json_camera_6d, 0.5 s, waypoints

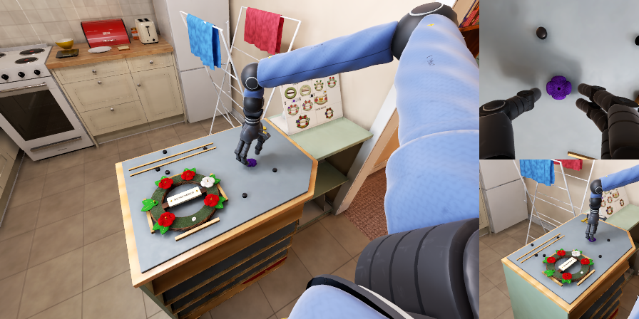R 51 -18 936, 0 74 68, -70 48 -52, 65, tips 0 -45 177, 15 43 178, -15 43 178. Base. Camera 683, 0 -73 -68
{"arm": {"position": [0.051, -0.018, 0.936], "rotation": [0.711, 0.476, -0.517, -0.703, 0.482, -0.523], "gripper": 0.065, "thumb": [0.000, -0.045, 0.177], "index": [0.015, 0.043, 0.178], "middle": [-0.015, 0.043, 0.178]}, "base": [0.000, 0.000, 0.000]}

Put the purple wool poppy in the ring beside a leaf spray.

{"arm": {"position": [0.053, -0.014, 0.941], "rotation": [0.719, 0.472, -0.510, -0.695, 0.491, -0.526], "gripper": 0.065, "thumb": [0.000, -0.043, 0.177], "index": [0.015, 0.041, 0.178], "middle": [-0.015, 0.041, 0.178]}, "base": [0.000, 0.000, -0.001]}
